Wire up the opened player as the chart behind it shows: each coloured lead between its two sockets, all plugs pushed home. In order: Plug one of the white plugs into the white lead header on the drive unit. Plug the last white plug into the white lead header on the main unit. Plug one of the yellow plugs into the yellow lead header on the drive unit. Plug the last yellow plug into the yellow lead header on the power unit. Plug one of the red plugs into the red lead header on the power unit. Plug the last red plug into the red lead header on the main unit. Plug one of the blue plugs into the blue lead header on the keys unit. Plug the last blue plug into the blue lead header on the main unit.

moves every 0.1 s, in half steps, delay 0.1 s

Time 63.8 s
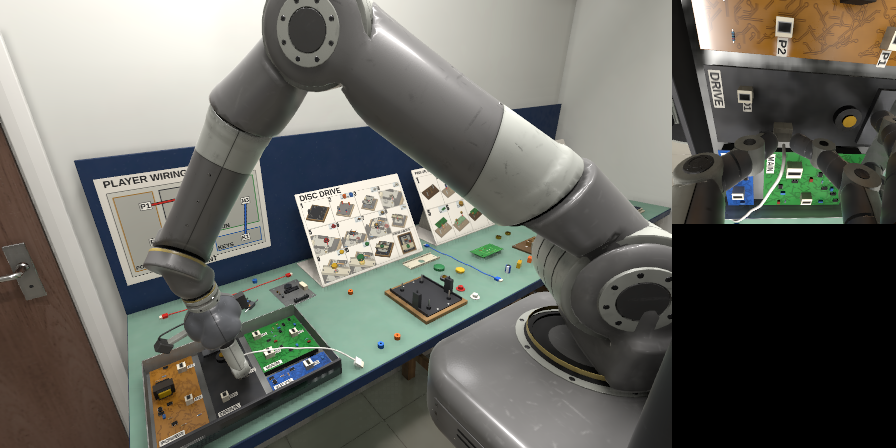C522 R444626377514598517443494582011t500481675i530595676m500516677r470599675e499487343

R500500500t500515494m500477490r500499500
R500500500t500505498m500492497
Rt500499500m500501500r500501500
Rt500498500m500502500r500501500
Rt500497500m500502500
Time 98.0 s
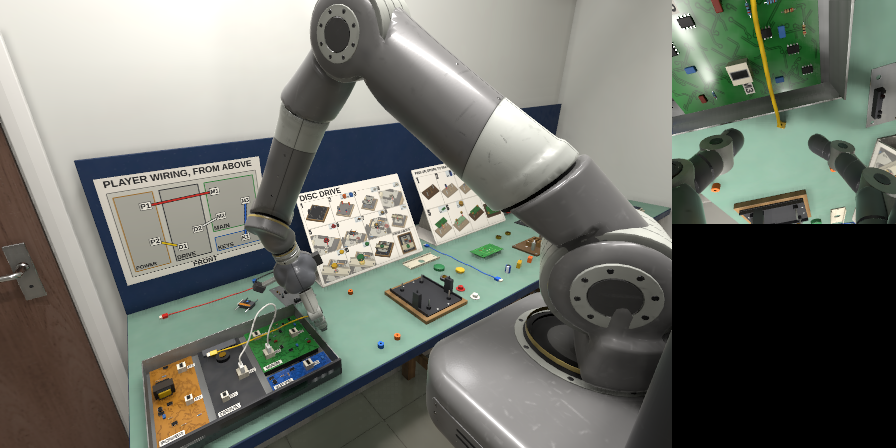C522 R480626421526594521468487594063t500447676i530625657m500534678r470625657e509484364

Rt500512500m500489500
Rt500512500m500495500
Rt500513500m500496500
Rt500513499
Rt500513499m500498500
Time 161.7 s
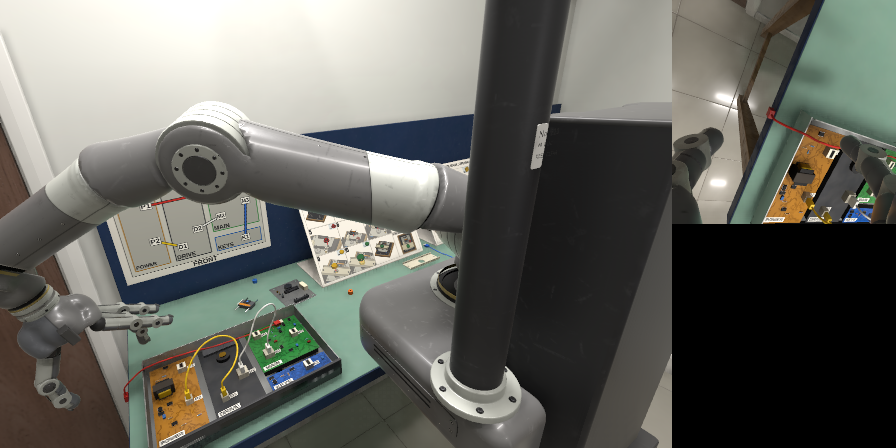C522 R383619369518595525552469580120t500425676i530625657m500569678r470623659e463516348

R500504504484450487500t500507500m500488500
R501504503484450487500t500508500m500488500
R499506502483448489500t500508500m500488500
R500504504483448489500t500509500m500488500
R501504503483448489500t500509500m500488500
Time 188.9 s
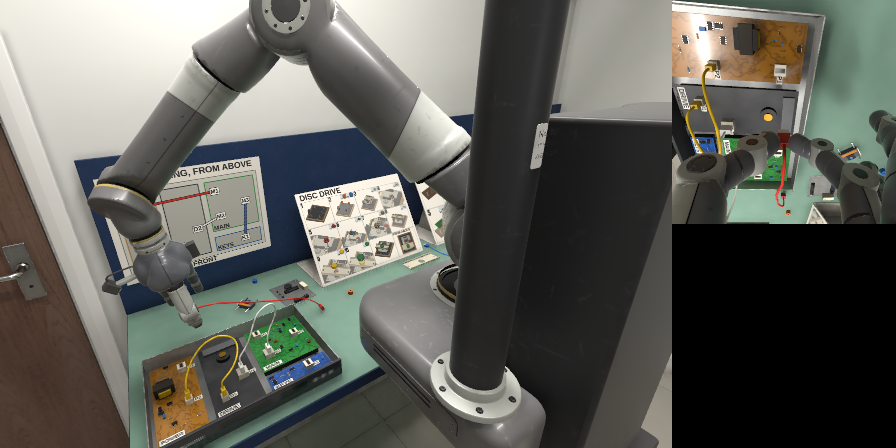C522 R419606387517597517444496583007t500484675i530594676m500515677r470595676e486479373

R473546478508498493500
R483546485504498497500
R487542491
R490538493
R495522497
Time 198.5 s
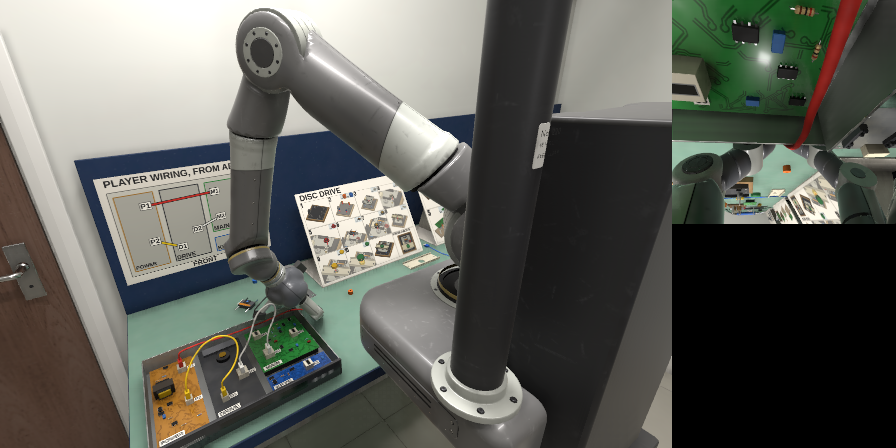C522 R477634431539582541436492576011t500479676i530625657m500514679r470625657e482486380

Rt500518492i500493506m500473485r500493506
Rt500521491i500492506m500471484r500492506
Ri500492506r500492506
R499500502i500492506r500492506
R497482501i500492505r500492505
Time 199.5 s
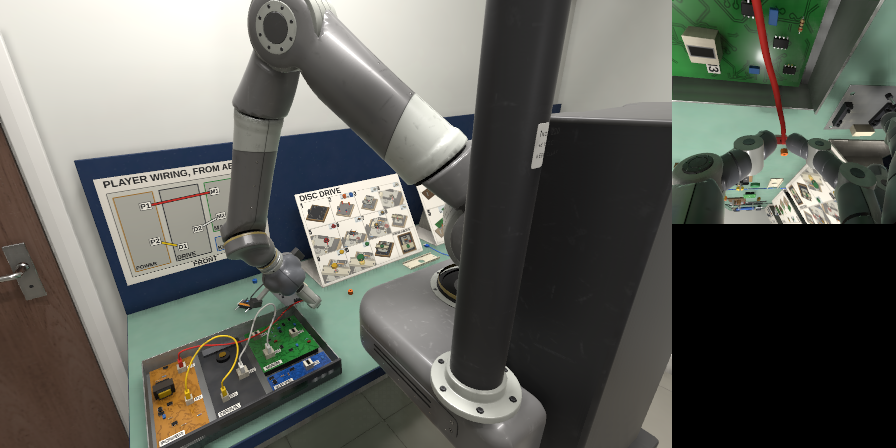C522 R476624431538583542436491576009t500480675i530602673m500512678r470602673e487480378

Rr500494503
Ri500498501r500496502
hold
hold
R493484496494500508500
R484468492487502518500
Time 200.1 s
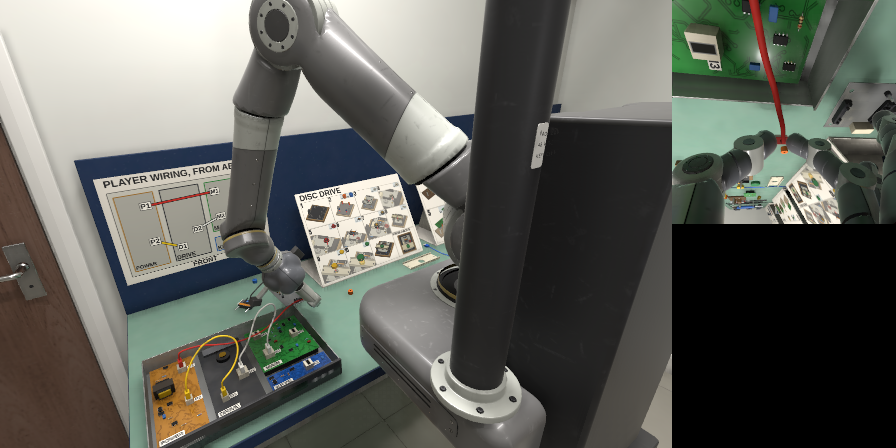C522 R476624431538583542436491576009t500480675i530597676m500512678r470595676e488479378

R478456487481502529500t500510497m500485494
R469454482476502535500t500512495m500482492
R459462475473502536500t500514494m500479490
R454476472473502536500t500516493m500476488
R449484468473504536500t500518492m500473486
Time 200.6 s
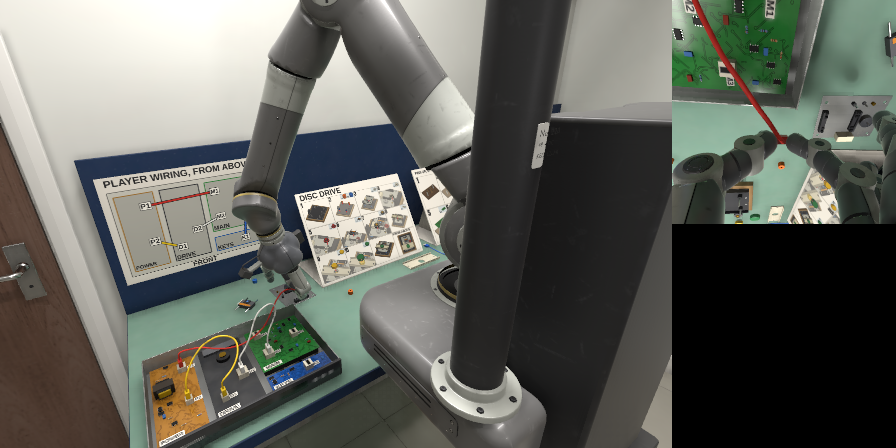C522 R468614426515596525439489579008t500481675i530597676m500512678r470595676e506466383

R445488466472504538500t500519491m500471484
R445488466472502538500
R448490465472502538500t500519492
R453498465474502534500m500471485e539508560
R458508468477502529500e529518566
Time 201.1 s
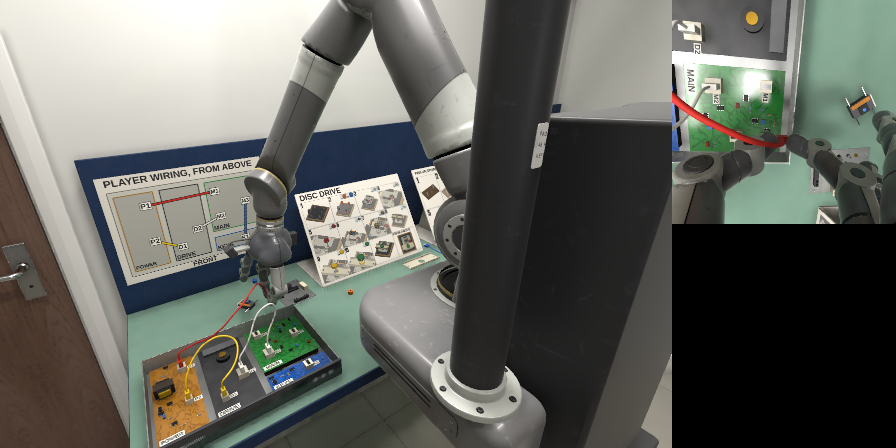C522 R452611415483599502445489583007t500482675i530597676m500512677r470595676e519463393

R471526468484502519500e509524558
R488540471e490526542
R499542475496500504500e481524529
R504536482t500517493i500499500m500474487r500499500e484518519
R504520493t500518493m500472486e492510512
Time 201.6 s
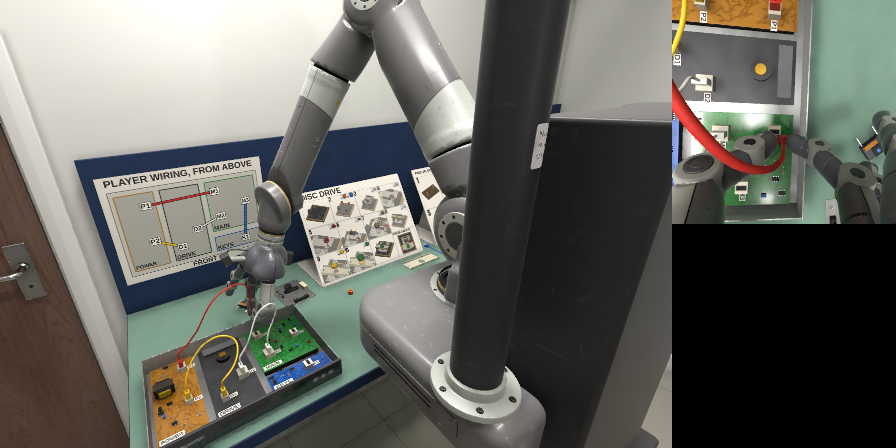C522 R446618407469595491447491584007t500482675i530597676m500512677r470595676e519469404

Rt500513495i500498500m500479490e497504505
R501500498t500508497i500497501m500487494r500499501
hold
R500502500i500499500m500486494r500500501
R501510498503500499500r500501500
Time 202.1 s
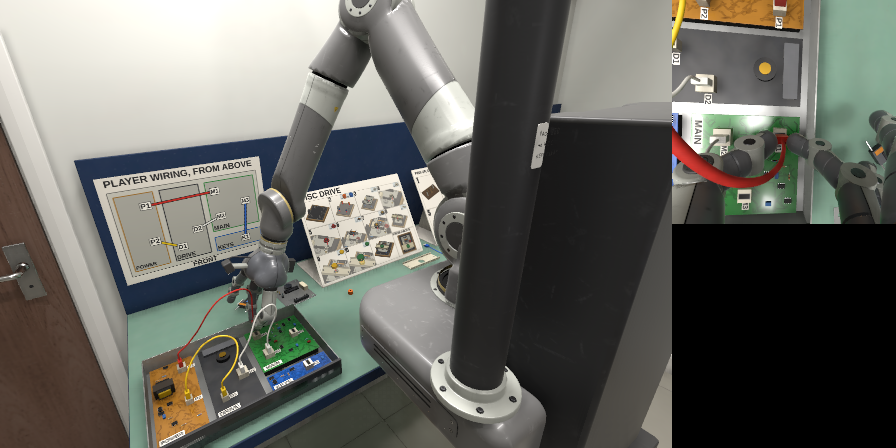C522 R446621406469594490447491585008t500481675i530594677m500513678r470593677e518470406

R501516498505502498500
R501514498
R500508500
R504508502
R502508501
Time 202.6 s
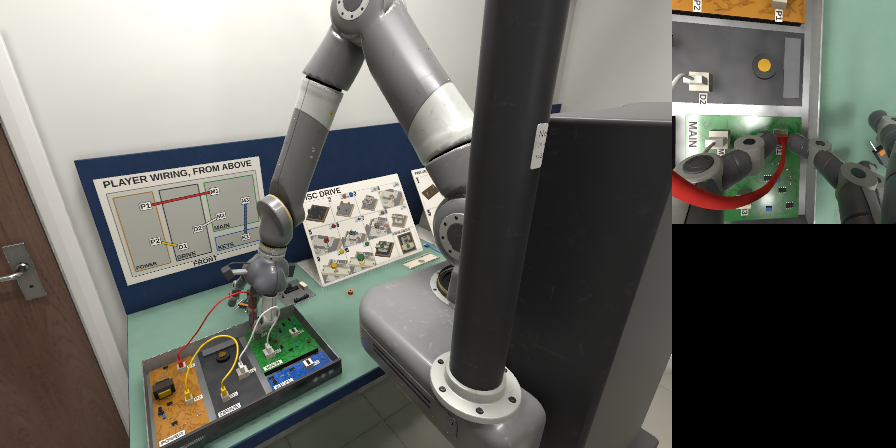C522 R447624406469595493448490585008t500481675i530593676m500513678r470594677e515471405

R500506500
R500506500t500509497i500501500m500484494r500501499
R500508500t500511496m500481492
R500510500t500513495i500501500m500478490
Rt500515494m500475488
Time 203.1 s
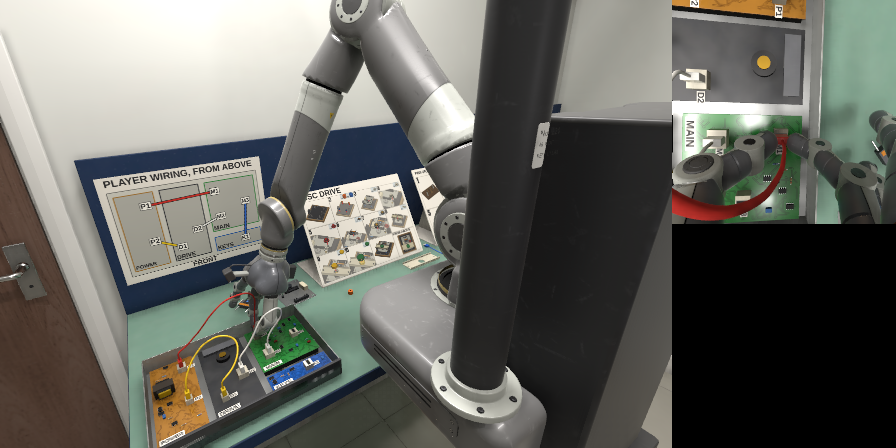C522 R447625406469595493448490585008t500481675i530594676m500513678r470595677e514472405

Rt500517493m500473486
Rt500519492m500470484
hold
R499506497
R499510497r500499500
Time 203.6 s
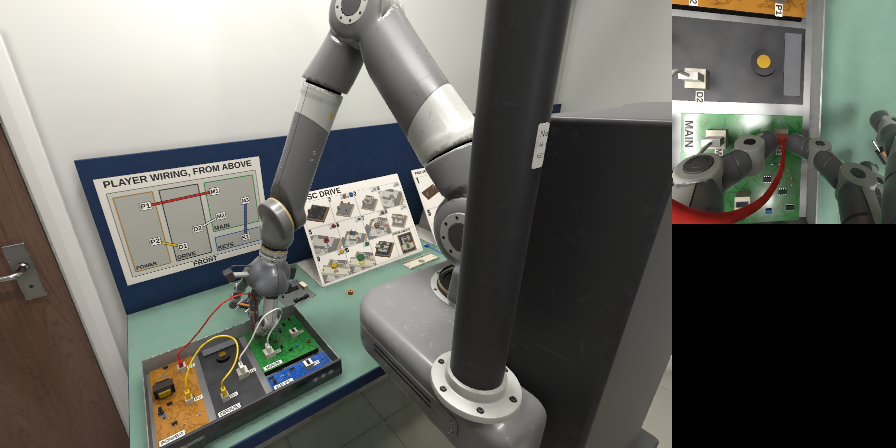C522 R447625406469595493448490585007t500482675i530595676m500512677r470595676e514472406

R500512500
R500514500
R500514500
hold
hold
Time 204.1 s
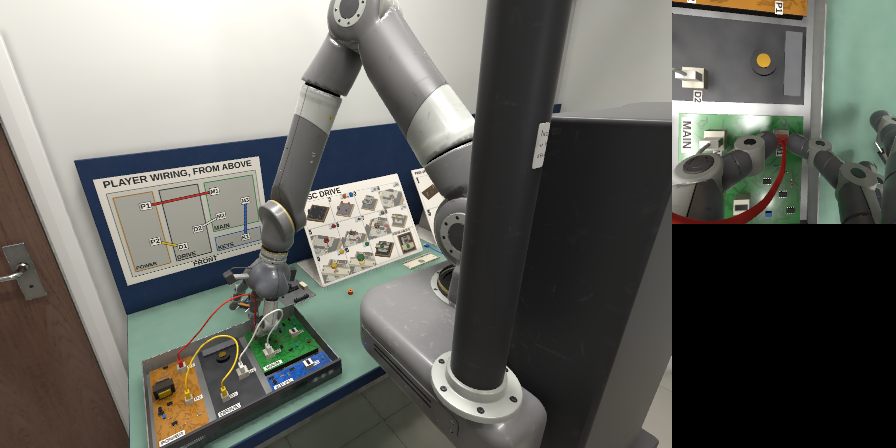C522 R447626406469595493448489585007t500482675i530595676m500512677r470594676e513473406

R501504498
R503498499
R501498498
hold
Rt500517493i500499500m500473487
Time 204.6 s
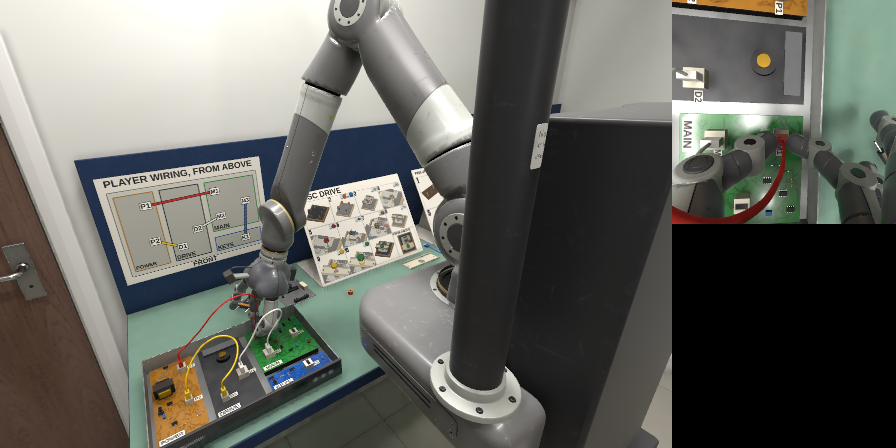C522 R447626406469595493448490585007t500482675i530595676m500512677r470594676e514473406

Rt500518493m500471486
Rt500516493i500498501m500474487r500499501
R502500501t500510496i500496502m500482492r500496502
R502502501t500507497i500497501m500486494
Rt500504498i500507497m500491496r500506497
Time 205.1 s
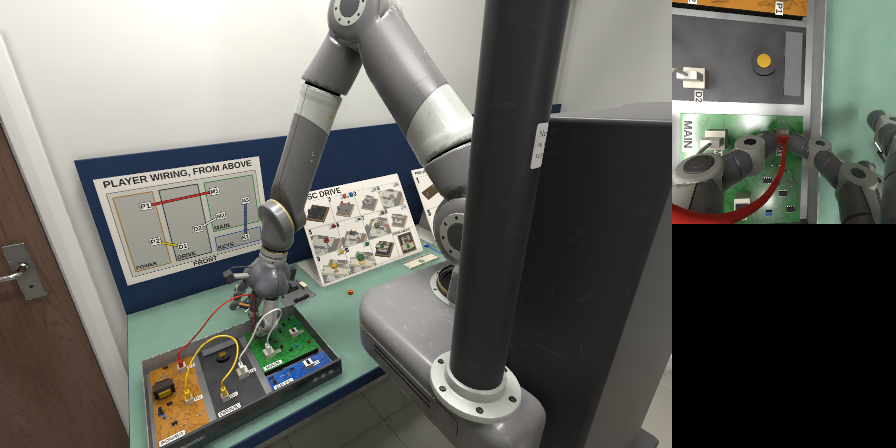C522 R447626406469595493448490585008t500482675i530592678m500513678r470592677e514473406

Rt500499500i500521489m500501499r500520490
Rt500495501i500530482m500508500r500525486
Rt500494501i500523485m500509501r500524484
Ri500514489m500508501
Ri500506495m500504500r500509492
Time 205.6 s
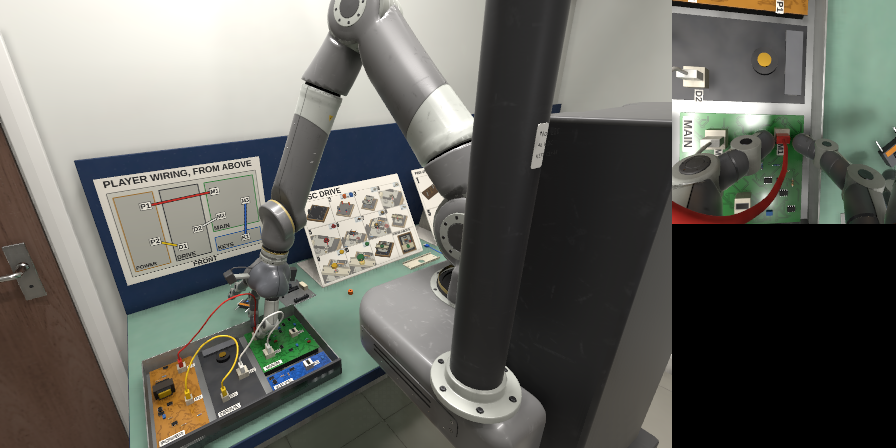C522 R447626406469595493448490585020t500477676i530621660m500521678r470619662e514473406

Rt500499500m500501500
R500498500t500499500i500503497r500502498
R500482500
R503466504t500498500m500502500
R512452513i500503497
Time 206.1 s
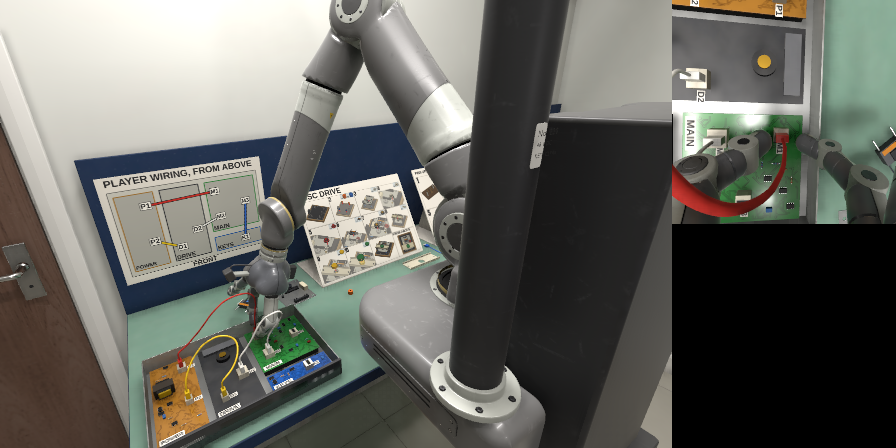C522 R447624406469595493448490585025t500475676i530622659m500523678r470625657e514472405

R520446519t500498500m500502500
R519450521
R514462516
R507480508
hold
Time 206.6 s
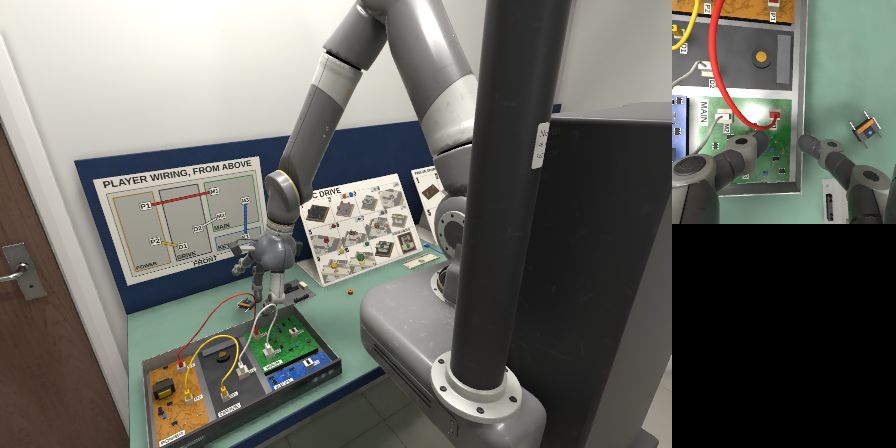C522 R451611411469595493448489585029t500473676i530622659m500525678r470625657e526464400

hold
R519492516500500496500
R538480535500502491500
R555470547501504489500
R562466556502506487500
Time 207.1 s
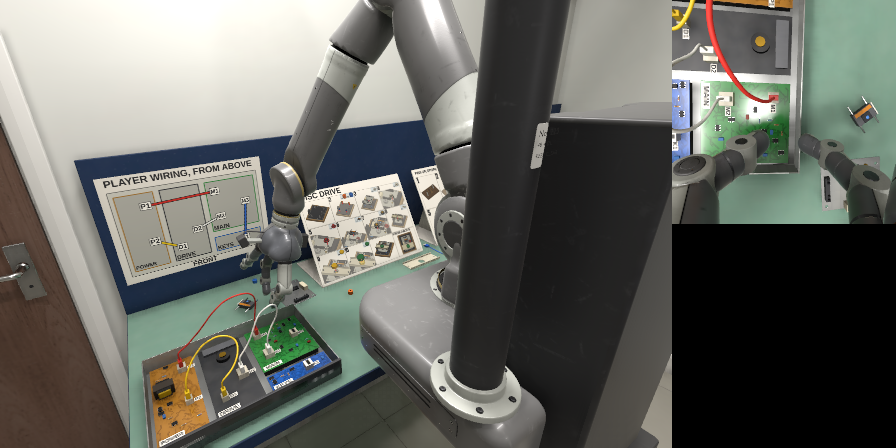C522 R457608416473596493448492585029t500473676i530622659m500525678r470625657e529463399

R567460558502506483500
R565458557502504483500
R552466548502504487500
R537478534501504489500
R518490518
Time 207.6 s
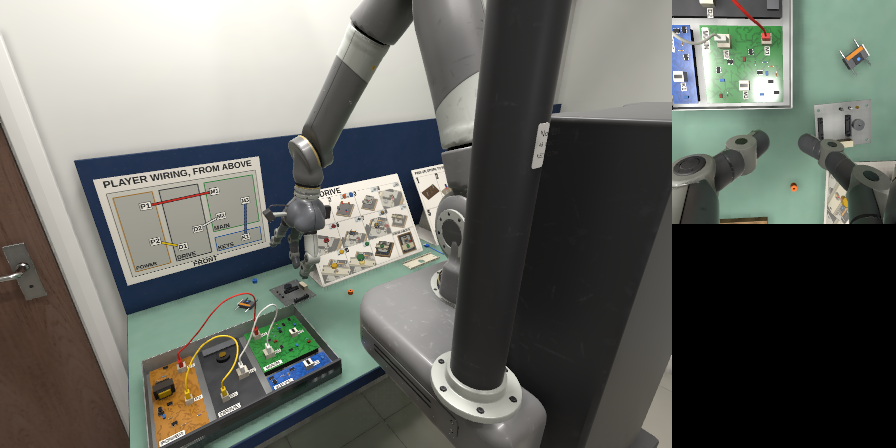C522 R473599430484599496452496588029t500473676i530622659m500525678r470625657e536458391

R504498504
hold
hold
B496500500
B485500500
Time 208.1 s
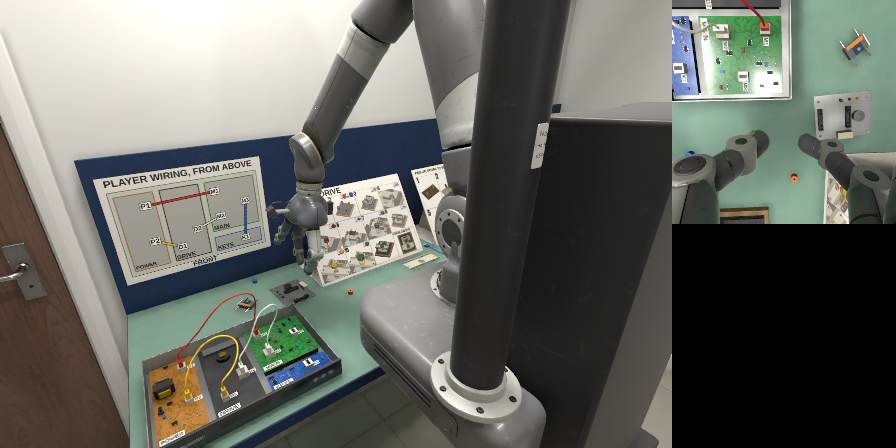C522 R475598431486599496452497588029t500473676i530622659m500525678r470625657e537458391

B471500500
B458500500
B448500501
B444500501
B446500500
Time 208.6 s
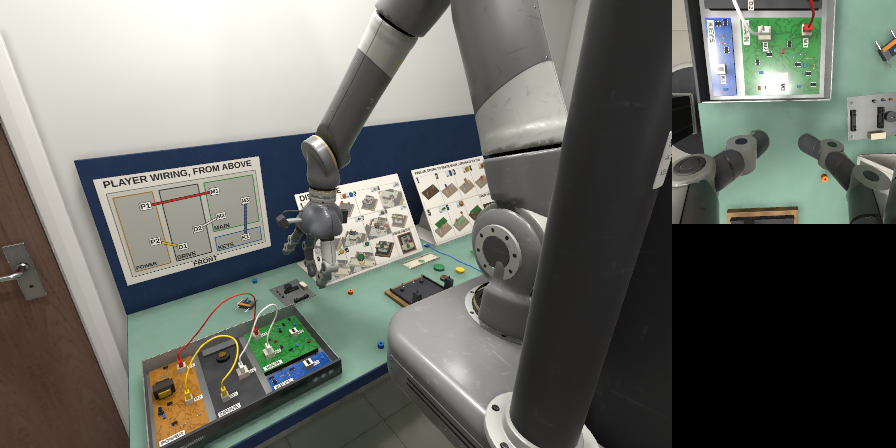C522 R485598413486599496452497588029t500473676i530622659m500525678r470625657e546458376

B452500500
B463500500
B477500500
hold
hold
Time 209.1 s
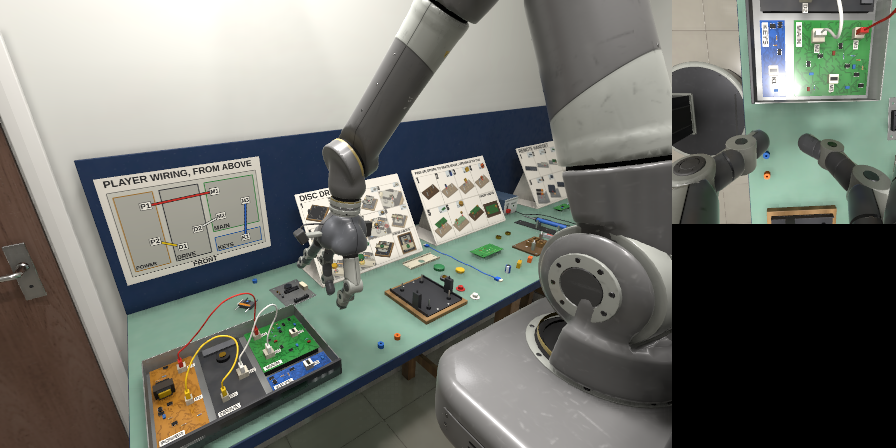C522 R496598395486599496452496588029t500473676i530622659m500525678r470625657e557458356

hold
hold
hold
Rt500495502m500506502
Rt500476506m500523505
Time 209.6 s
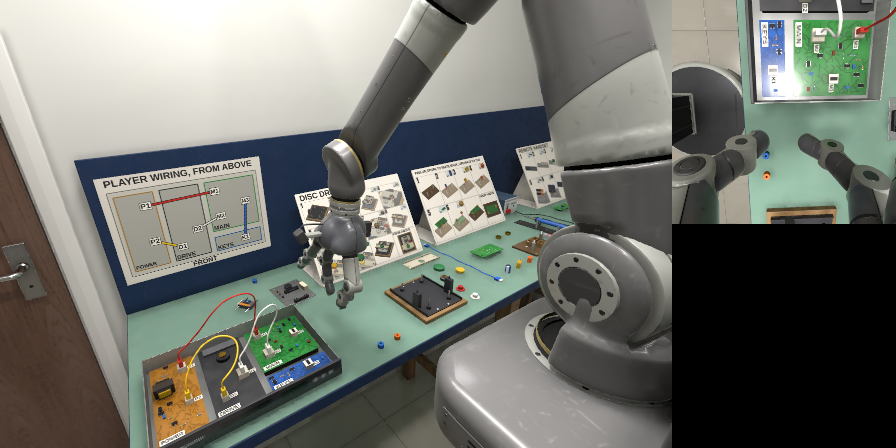C522 R495598396486599496452497588029t500473676i530622659m500525678r470625657e557458356

Rt500457506m500546504
Rt500446499m500550499
Rt500456495m500542495
Rt500475495m500524495
Rt500487496
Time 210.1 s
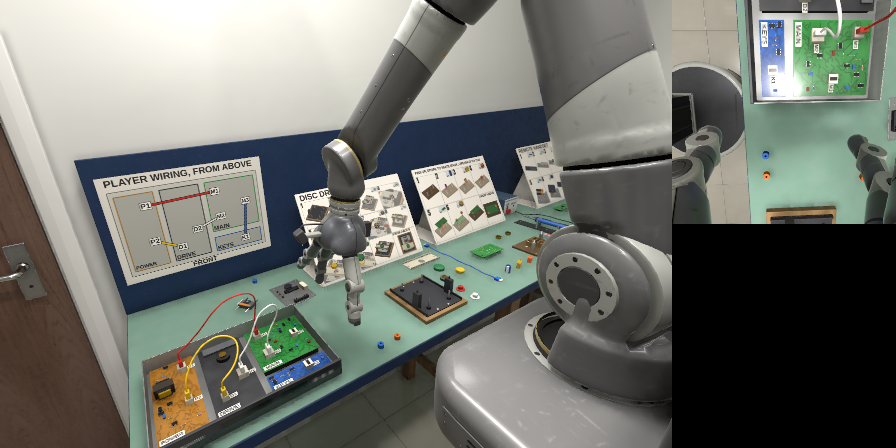C522 R495598396486599496452497588145t500416679i530622659m500585680r470625657e557458356

Rt500492497
Rt500497498i500502498m500499499
R516500513503500499500t500501500m500495501r500499501
R537498530505502498500t500499499m500500499r500500501
R563496549508504497500t500507499i500503497m500496499
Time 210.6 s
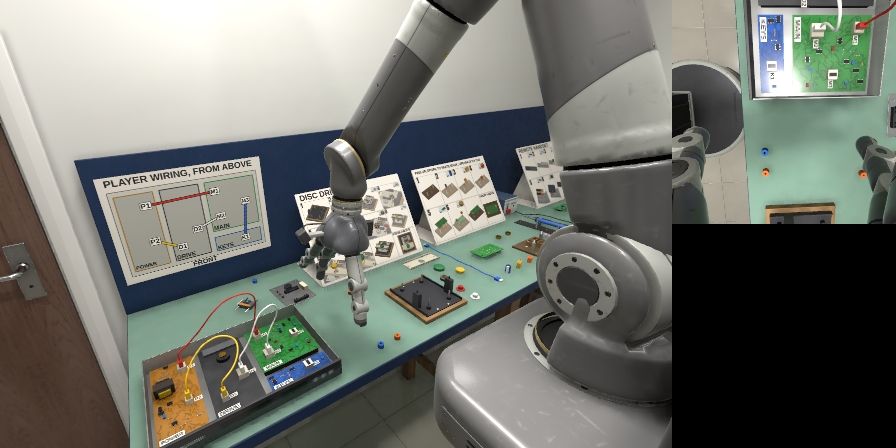C522 R498598398487599497452496588152t500410677i530621660m500587679r470624657e558458356

R585494567511506496500t500505499m500495499
R597494578512506495500t500511500m500489500
R603496581513506493500t500510500m500488500r500501499
R605496581514506494500t500509500m500488500
R605494581514508494500t500507500m500489500
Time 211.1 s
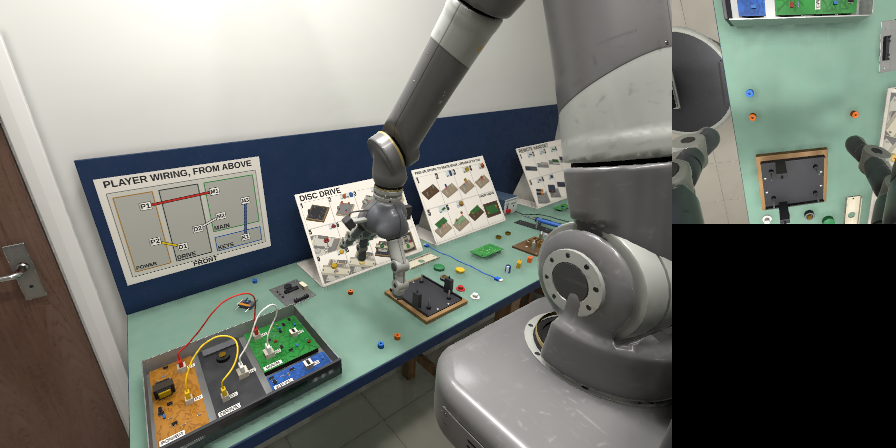C522 R522597418491599508456489589129t500422677i530621660m500574678r470623658e564456354

R603494581514508494500t500506499m500488500
R602496582514506494500t500506499m500488500
R605496581513506496500t500507499m500488500
R606500578512506495500t500508500m500488500
R609506573507506495500t500509500m500488499
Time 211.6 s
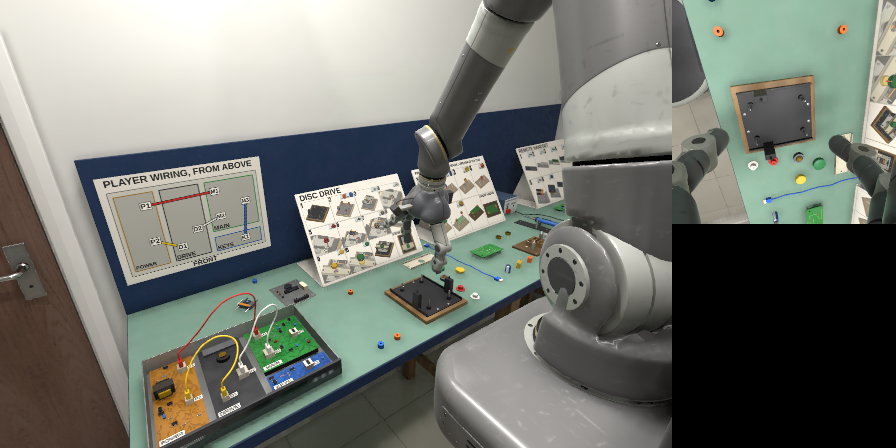C522 R551596440496598520461480590101t500431676i530621660m500556678r470623658e570457358

R611512565504506497500t500509500m500488494
R613520556498506499500t500510500m500488488
R614526550492504498500t500510500m500493491
R612532545487504498500t500510500m500496493
R613536539487504500500t500509498m500495492e557544560
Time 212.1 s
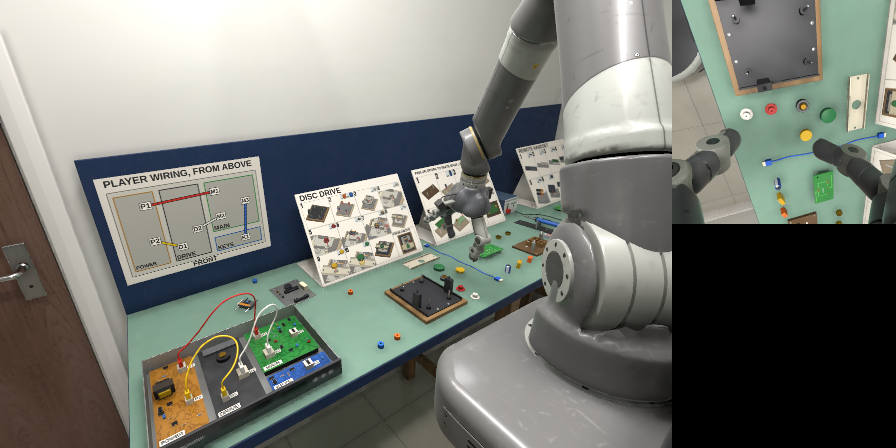C522 R582601456498598517465483592071t500444676i530621660m500539667r470623658e580463371

R612538536485504499500t500511491m500491493e558548558
R610538535485504499500t500512487m500495496
R589546531489502499500t500513484m500497499
R566556524494502499500t500511489m500496500
R545562518496502498500t500508494
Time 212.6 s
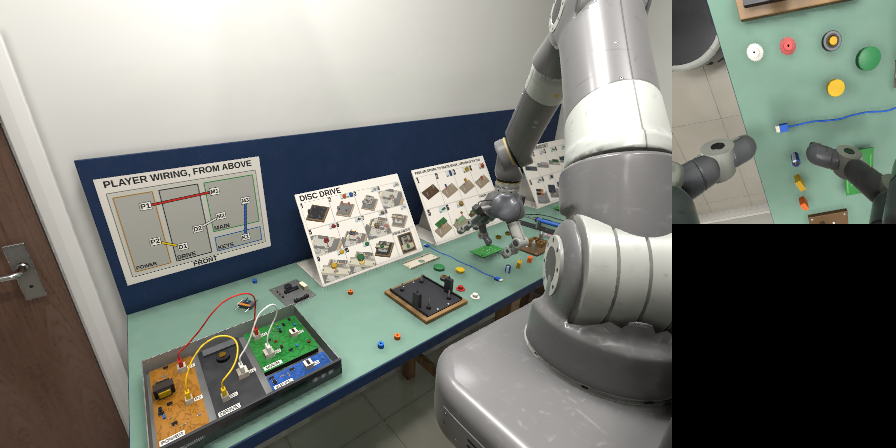C522 R610613465498600504467496594044t500463661i530621660m500531660r470623658e595477388

R527566513t500505499
R517562511t500495505m500496498r500501499
R513552509t500493504m500499500
R507532504t500502499
R502512501t500506496i500503497m500499499r500501499
